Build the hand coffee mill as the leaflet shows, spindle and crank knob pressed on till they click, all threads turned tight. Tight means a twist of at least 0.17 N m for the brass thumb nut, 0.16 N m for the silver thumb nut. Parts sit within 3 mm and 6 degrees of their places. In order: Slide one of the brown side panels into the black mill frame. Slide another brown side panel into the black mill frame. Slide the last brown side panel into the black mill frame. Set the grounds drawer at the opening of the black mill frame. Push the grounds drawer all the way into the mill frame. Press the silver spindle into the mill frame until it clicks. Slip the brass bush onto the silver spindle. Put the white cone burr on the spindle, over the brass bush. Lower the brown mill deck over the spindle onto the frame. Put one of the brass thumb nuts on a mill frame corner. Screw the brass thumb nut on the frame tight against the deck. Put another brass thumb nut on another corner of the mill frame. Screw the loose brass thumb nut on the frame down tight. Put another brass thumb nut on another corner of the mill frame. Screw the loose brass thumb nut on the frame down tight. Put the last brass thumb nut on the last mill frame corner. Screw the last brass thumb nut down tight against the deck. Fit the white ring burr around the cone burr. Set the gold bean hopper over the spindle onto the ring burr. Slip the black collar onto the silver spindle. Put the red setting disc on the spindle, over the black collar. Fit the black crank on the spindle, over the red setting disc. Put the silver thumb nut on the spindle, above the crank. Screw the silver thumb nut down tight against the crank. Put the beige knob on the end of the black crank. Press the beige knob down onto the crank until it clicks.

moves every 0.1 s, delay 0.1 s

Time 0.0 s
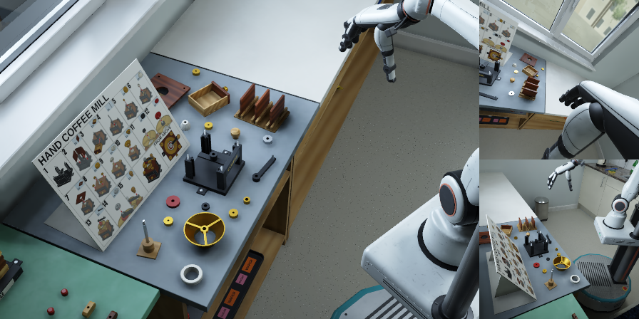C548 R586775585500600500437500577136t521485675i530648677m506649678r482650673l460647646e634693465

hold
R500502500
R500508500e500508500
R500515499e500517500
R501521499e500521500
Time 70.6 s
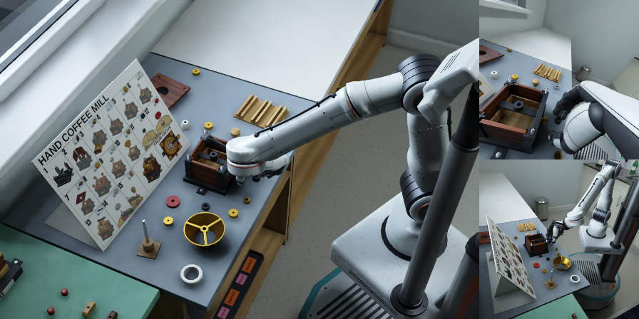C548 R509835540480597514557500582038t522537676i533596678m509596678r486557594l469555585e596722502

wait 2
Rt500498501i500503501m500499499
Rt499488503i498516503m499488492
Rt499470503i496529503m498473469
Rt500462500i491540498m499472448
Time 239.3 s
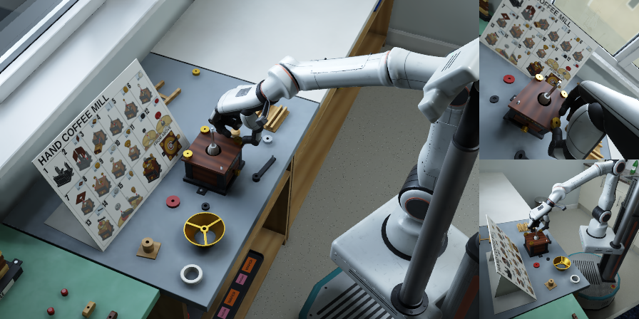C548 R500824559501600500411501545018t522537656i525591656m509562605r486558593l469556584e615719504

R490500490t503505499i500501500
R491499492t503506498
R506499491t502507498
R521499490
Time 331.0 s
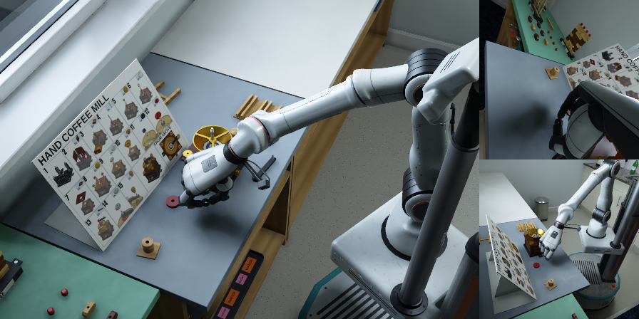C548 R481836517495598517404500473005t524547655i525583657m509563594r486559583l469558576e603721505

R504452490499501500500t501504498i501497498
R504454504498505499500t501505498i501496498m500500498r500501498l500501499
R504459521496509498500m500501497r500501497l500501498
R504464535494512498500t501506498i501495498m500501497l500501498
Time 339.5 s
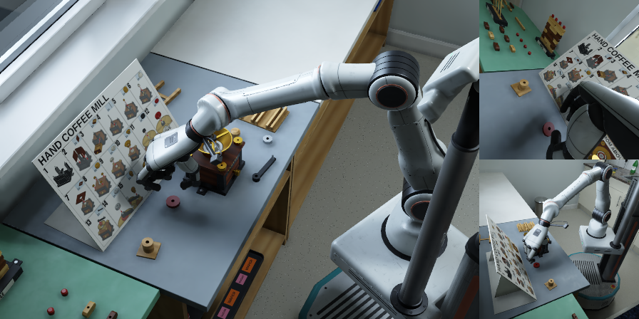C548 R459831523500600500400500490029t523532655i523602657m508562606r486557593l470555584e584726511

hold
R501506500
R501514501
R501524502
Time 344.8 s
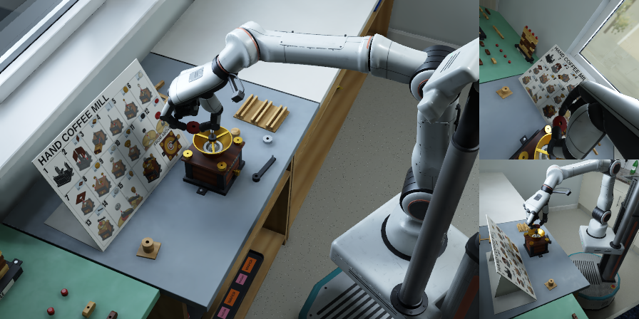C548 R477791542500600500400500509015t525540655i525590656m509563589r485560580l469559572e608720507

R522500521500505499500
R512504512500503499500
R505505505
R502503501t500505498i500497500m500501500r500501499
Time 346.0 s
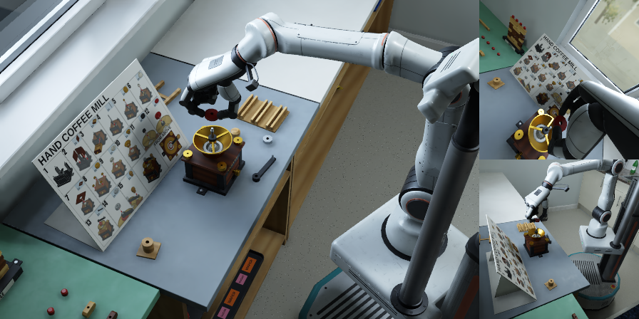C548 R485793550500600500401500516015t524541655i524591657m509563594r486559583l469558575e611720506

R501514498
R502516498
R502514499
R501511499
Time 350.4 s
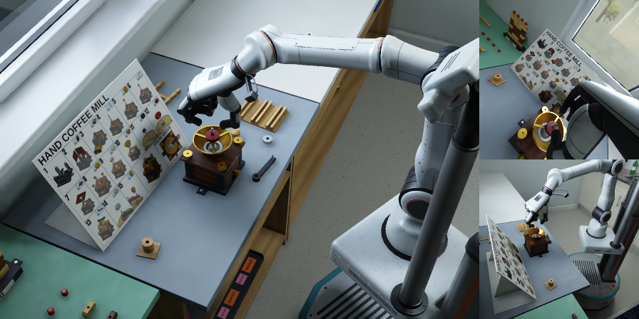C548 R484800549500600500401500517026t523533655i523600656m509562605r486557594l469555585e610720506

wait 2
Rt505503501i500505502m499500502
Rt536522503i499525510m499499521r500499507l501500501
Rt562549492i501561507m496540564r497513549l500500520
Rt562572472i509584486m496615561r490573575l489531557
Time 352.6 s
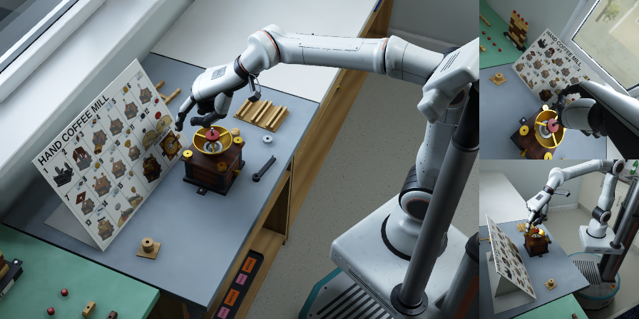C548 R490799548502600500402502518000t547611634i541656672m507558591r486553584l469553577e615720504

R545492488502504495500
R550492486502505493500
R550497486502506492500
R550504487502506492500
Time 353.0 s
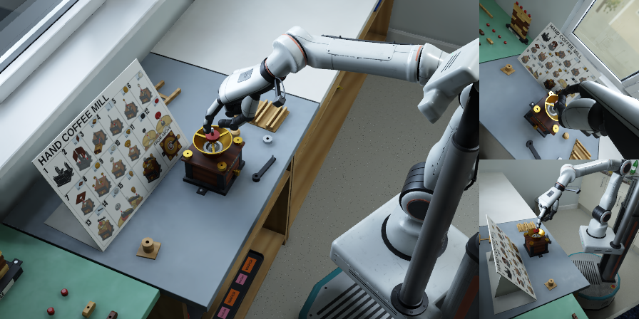C548 R511796543510599503404509526000t546611634i541656672m507558591r486553583l469553577e632721496

R547516490502506491500
R540529494502506490500
R533540497501506490500
R527546499501506491500
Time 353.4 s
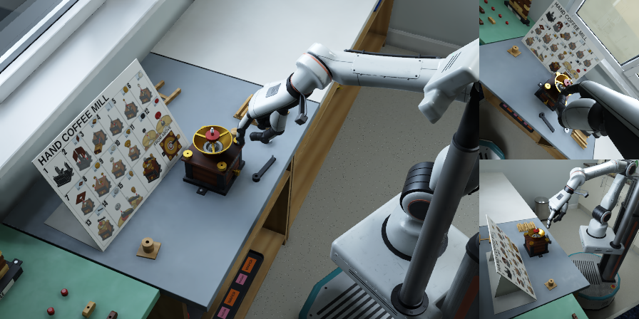C548 R529808540522597505408519535000t546611634i541656672m507558591r486553583l469553577e643724493

R521544500501505492500
R515534500501503494500
R511522500501502496500
R507512500501501498500
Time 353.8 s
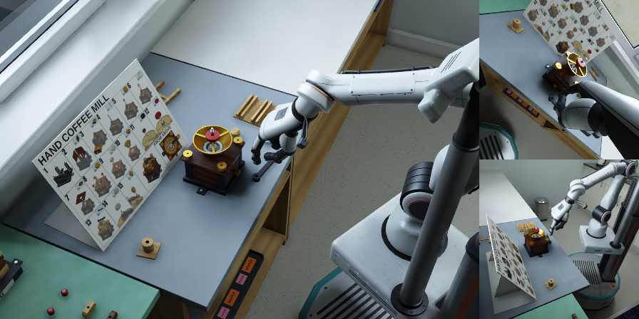C548 R537823540531595504413526541000t546611634i541656672m507558591r486553583l469553577e641723494

R503505501
R501502501500500499500
R501501500
hold
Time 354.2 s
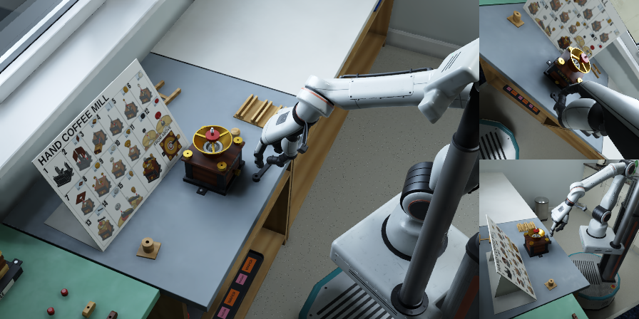C548 R538825540532595505413527541000t546611634i541656672m507558591r486553583l469553577e641723494

hold
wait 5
R500500501
hold
hold
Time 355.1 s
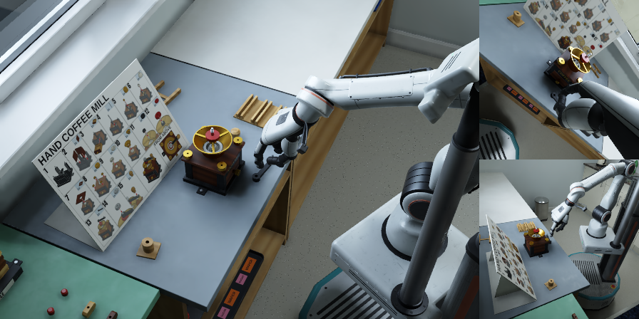C548 R538825540532595505413527541000t546611634i541656672m507558591r486553583l469553577e640723494

hold
R500504501
R499508502
R498512502
R498514502
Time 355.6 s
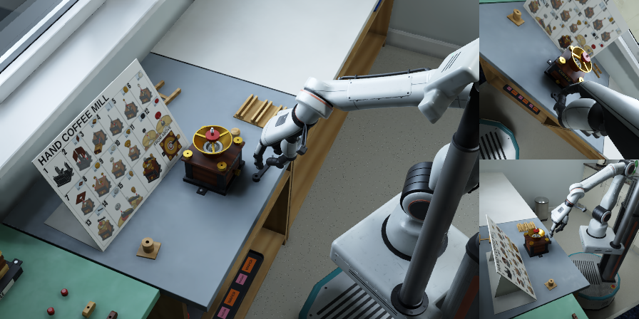C548 R537827540532595505413528541000t546611634i541656672m507558591r486553583l469553577e638723495

R498513501
R500510501
hold
R501501500
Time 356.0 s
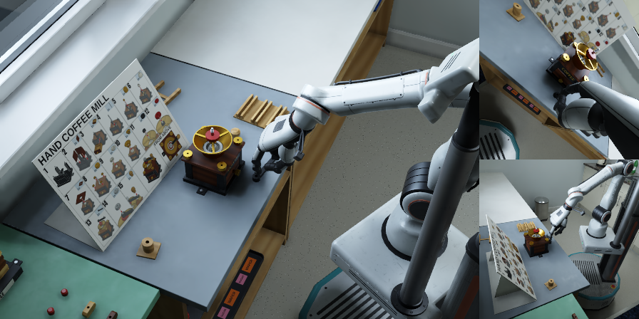C548 R537833541533594505413528541000t546611634i541656672m507558591r486553583l469553577e636722496

R500499500
hold
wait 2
R501501500
R501503500500501500500
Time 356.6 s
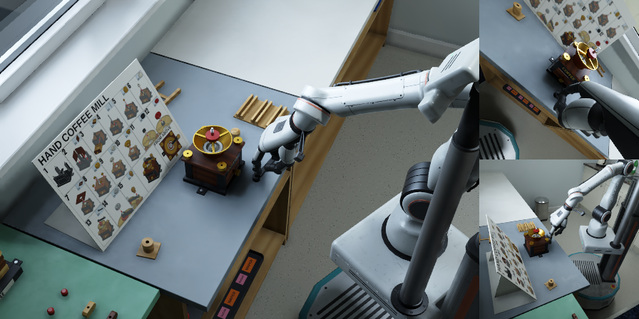C548 R537833541532595505413527541000t546611634i541656672m507558591r486553583l469553577e636722496

R500504500
R500505501
R501499500
R502499500
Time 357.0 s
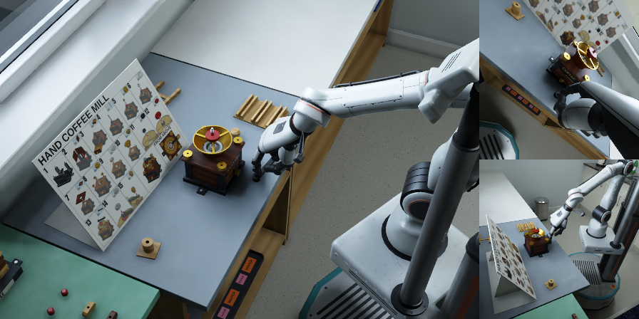C548 R536834541531595505413526542000t546611634i540654673m507558591r486553583l469553577e636722496

Ri500501500
hold
hold
hold
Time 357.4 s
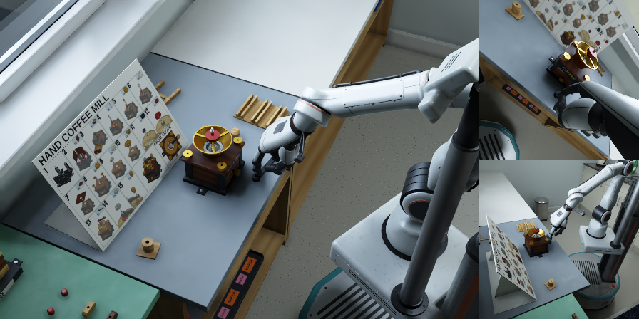C548 R537833541532595505413527542000t546611634i541656672m507558591r486553583l469553577e636722496

hold
R500503500499500500500
R499503499
R499502496i501501500
R496502490
R493501484
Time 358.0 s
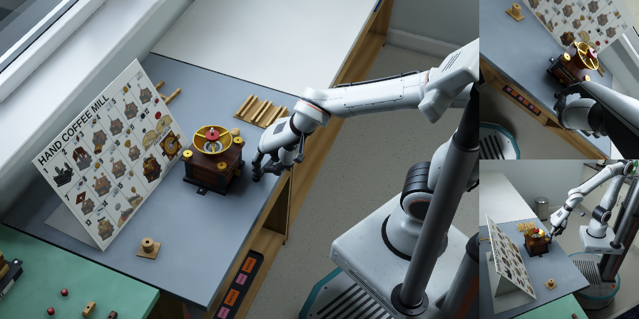C548 R536834539531595504413527542000t546611634i540656673m507558591r486553583l469553577e636722497

R490501480i502501499
R488501477
R486502474i502500500
R487502473
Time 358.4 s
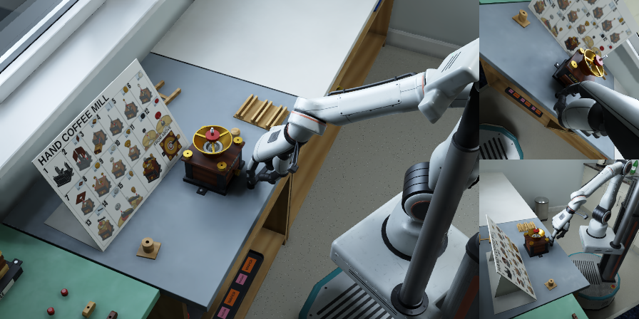C548 R531834530531595505413527542000t546611634i541657672m507558591r486553583l469553577e634721500

R487501473
R487502473i502498500
R487502473
R487502473
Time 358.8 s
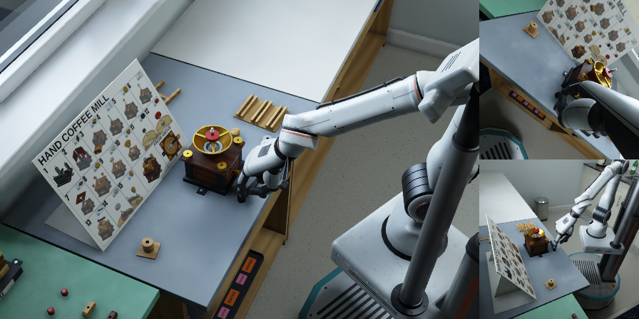C548 R525834519531595505413526542000t546611634i541657672m507558591r486553583l469553577e629720503

R487501473i501499501
R487502474i501499501
R488502475
R489502477
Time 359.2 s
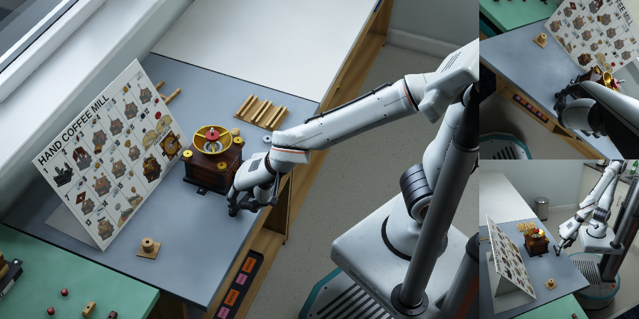C548 R519834507531595505413526542000t546611634i540656672m507558591r486553583l469553577e622720504

R491502481
R494502487
R497502492
hold
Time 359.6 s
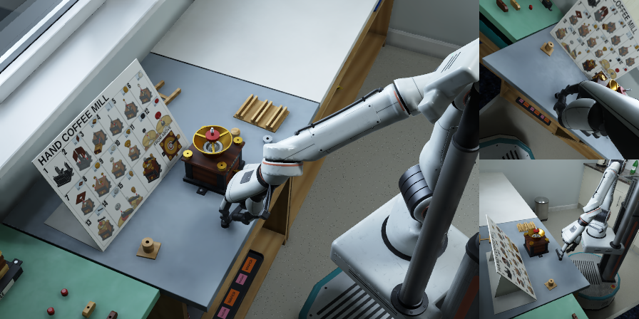C548 R515834500531595505413526542000t546611634i540656672m507558591r486553583l469553577e618719503

hold
Ri502499500
hold
R502498500
R502490500i503499500
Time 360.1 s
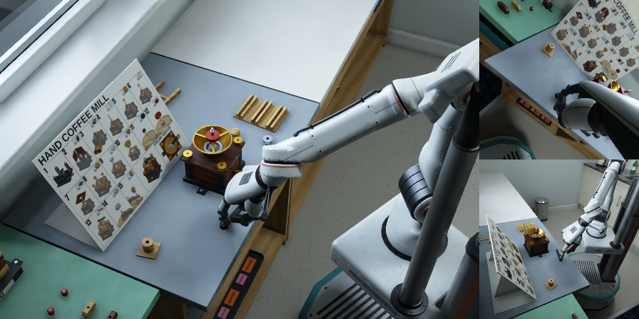C548 R515834499531595505413526542000t546611634i541656672m507558591r486553583l469553577e619720503

R501483501i501500500
R500481502i499501500
R501486501i498501500
hold
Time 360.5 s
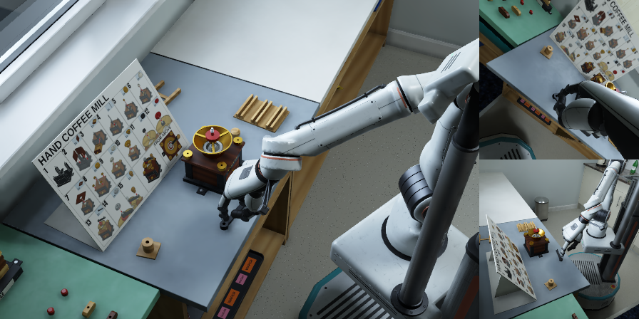C548 R515827499532595504413527542000t546611634i542656672m507558591r486553583l469553577e621720504

R501498501
hold
hold
Rt500498502m500499500
Rt499481521i498498502m500497514r500500501
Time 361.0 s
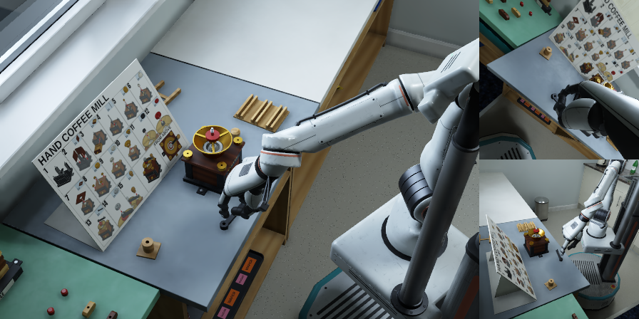C548 R515826500532595504413528542000t546611634i541656672m507558591r486553583l469553577e621720504

Rt493442541i495496503m500509550r500501502l500500501
Rt485406540i494494504m500552578r500501504l501500502
Rt482410520i495494503m500581565r500503508l501502506
Rt482433500m502570530l501501505
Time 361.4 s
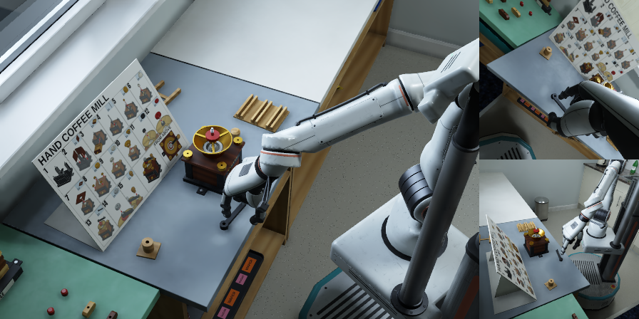C548 R515827500532595504413528542064t535534680i535652676m506587664r486554587l469554579e621720504

Rt489465494m502538504l500501504
Rm501519499r500501502
Rm500511500r500501502
hold
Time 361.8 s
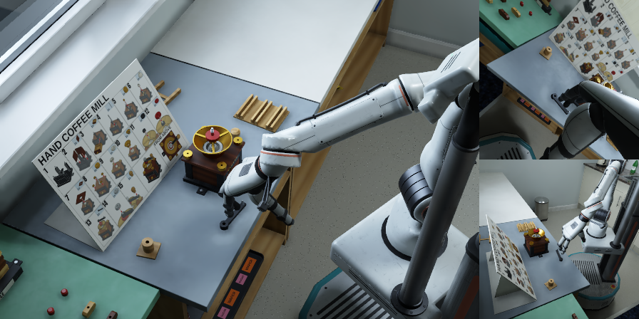C548 R515827500532595504413528542136t521485675i534649677m509646678r486557593l469555584e621720504

R500499500t500509501i500492501m500491500
R499499501500500501500t500515501i500487501m500488500
R498499501500500502500t500515501i500487500m500488500
R496498502499499503500t500512500i500489500m500489500
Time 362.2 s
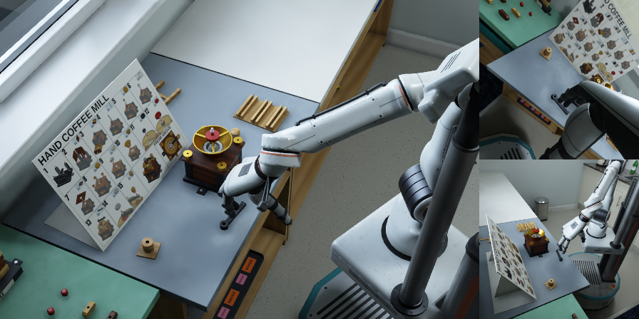C548 R515826500531595504413527542119t521497677i533637678m509638678r486557594l469555584e621720504

R494497502499498503500t500512500i500488500m500488500
R492497502500498504500t500512500i500488500m500488500
R490497502500498505500t500512500i500488500m500488500
R489497503499498506500t500510500i500488500m500488500
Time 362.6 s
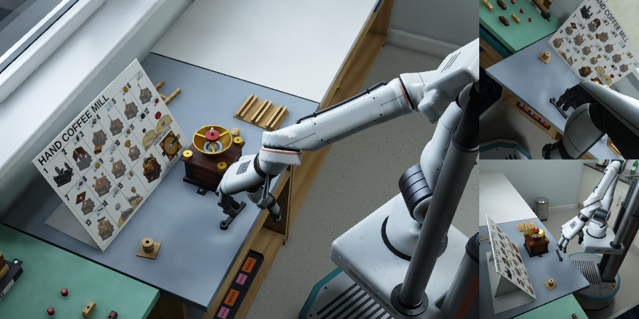C548 R511826500526596504411523539089t521512677i533621678m509623678r486557594l469555584e622720504

R487496504499498507500t500509500i500488500m500488500
R485496504499497507500t500509500i500488500m500488500
R484496504498497507500t500509500i500488500m500488500
R485496504498497508500t500509500i500488500m500488500
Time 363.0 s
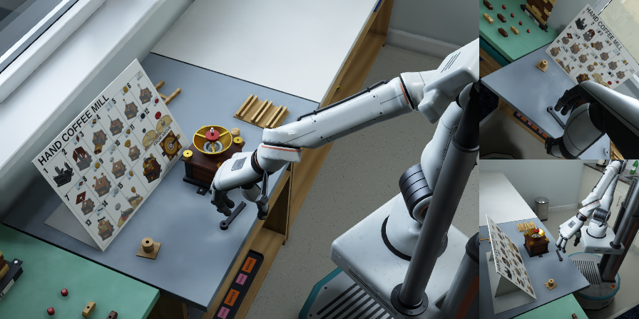C548 R504824501517598503408515535061t521524677i533606678m509607678r486557594l469555584e622720504

R486496504499497508500t500509500i500494500m500488500
R487496504499498507500t500510500i500495500m500495500
R488496503499498506500t500499500i500498500
R489497503499498506500t500503499i500495499m500497499r500500499l501501499
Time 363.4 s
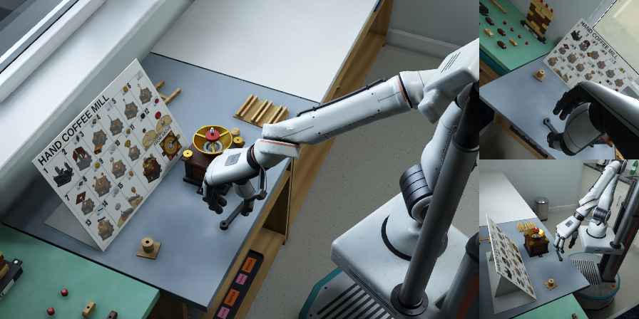C548 R497823503507600502405506531038t521536677i533596678m509595678r486557594l469555584e622720503

R492498503499499505500t500504500i500498500m500498500r499500500l501500500
R494500502499499504500t500504500i500499500m500499500
R496501501499499503500t500500501r500500501l500500501
R498503501t500501500m500499500
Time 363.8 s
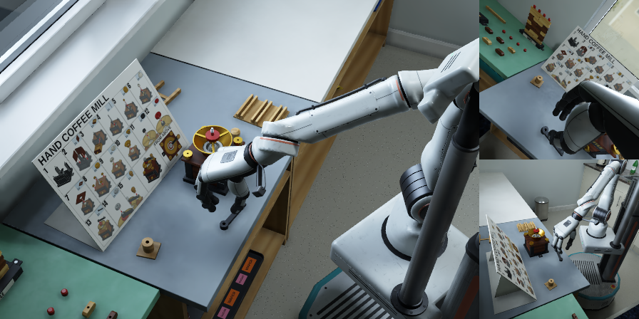C548 R493823503501600500404501529034t522538677i533593678m509594678r486557594l470555584e621720503

R499503501500500501500m501500500
R500503501
R501502501
R501501501
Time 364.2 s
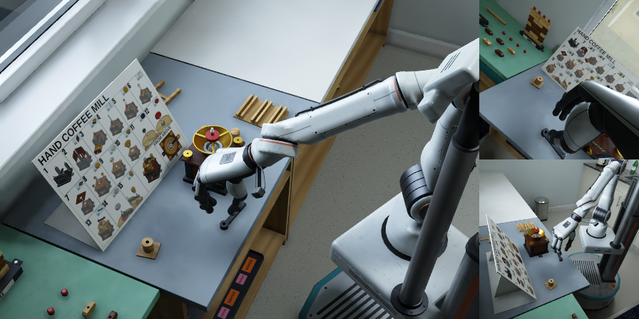C548 R492824503500600500404500529033t522539677i533593678m509594678r486557594l470555585e620720503

hold
R501500501
hold
R501500500m499500500
R501500500
hold
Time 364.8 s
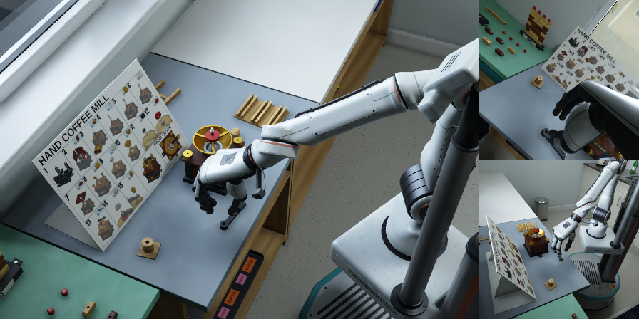C548 R492825503500600500404500529033t522539677i533593678m509594678r486557594l470555585e620720503

hold
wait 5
R502507501500502500500
R503516501500504500500
R503525500500504500500
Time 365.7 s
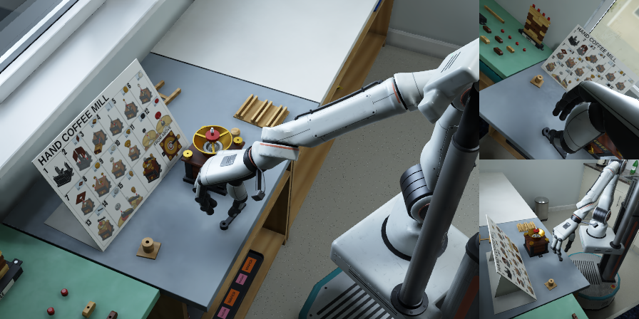C548 R492829504500600500405500532033t522539677i533593678m509594678r486557594l470555585e618720503

R503530500500504500500
R502527500500503500500
R502519501
R501509501
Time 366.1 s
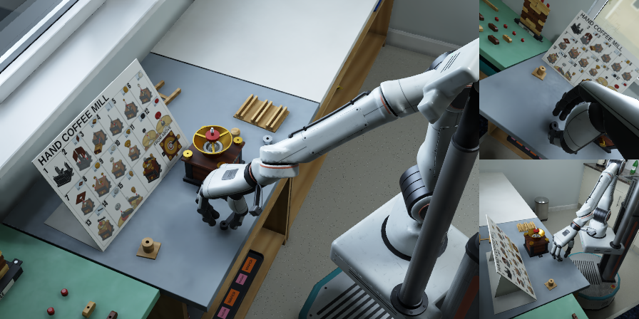C548 R493840503501600500406500535033t522539677i533593678m509594678r486557594l470555585e612720503

hold
hold
hold
R501500500
R501502500500501501500
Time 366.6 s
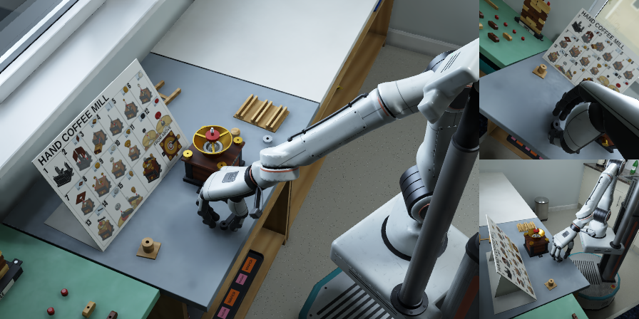C548 R493841503500600500407500536033t522539677i533593678m509594678r486557594l470555585e612720503

R501504500
R501504501
R501499500
R501499501
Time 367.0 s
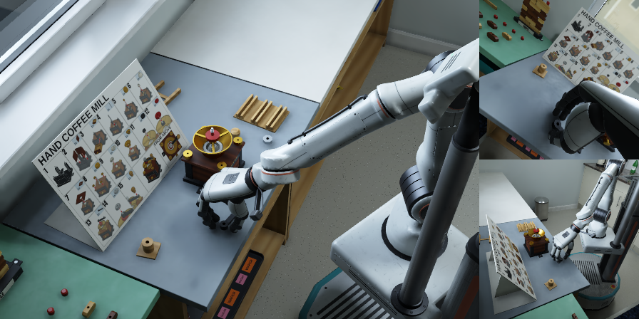C548 R493842503500600500407500536033t522539677i533593678m509594678r486557594l470555585e611720503

hold
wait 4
Rt500505500i500496500m500495500
hold
Rt500505500i500495500m500495500
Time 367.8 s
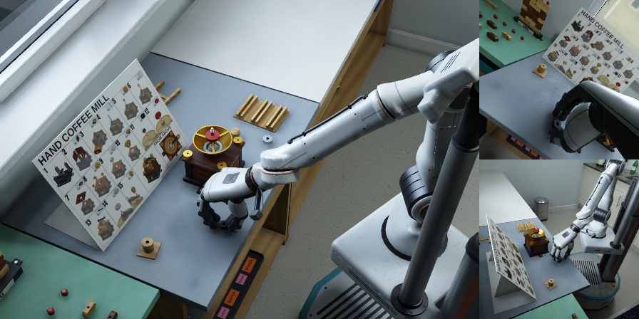C548 R493842504500600500407500536026t522543677i533590678m509590678r486557594l470555585e612720503

Rt500504500i500495500m500495500
Rt500504500i500495500m500495500
Rt499504500i500495500m500495500
Rt499505500i500495500m500495500
